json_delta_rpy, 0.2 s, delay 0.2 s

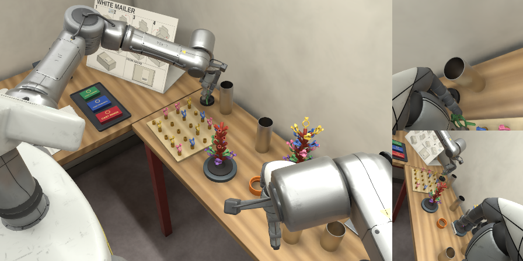R 388 -197 389, 0 0 -100, 71 70 0, 104, tips 9 -10 133, 25 112 135, 7 113 135, -11 113 131. L 717 365 128, -33 -1 -94, -88 -36 31, 7, tips 16 -35 134, 17 -69 135, 7 -48 70, -11 -45 63. Base. Camera 69 -405 960, 43 56 -71, 77 -64 -3

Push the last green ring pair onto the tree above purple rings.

{"left": {"position": {"x": -2.1, "y": -15.7, "z": 6.9}, "rotation": {"roll": -2.5, "pitch": -0.3, "yaw": -11.7}, "grip": 0.00}}
